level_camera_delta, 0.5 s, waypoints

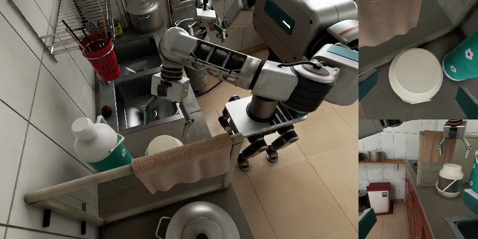R 78 591 854, 5 15 -99, -96 -26 -8, 144. L -103 569 358, -21 87 -45, -90 0 43, 133. Camera 841, -8 82 57, 100 10 0

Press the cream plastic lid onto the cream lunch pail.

R500500500500500500501 L507469517500500499500
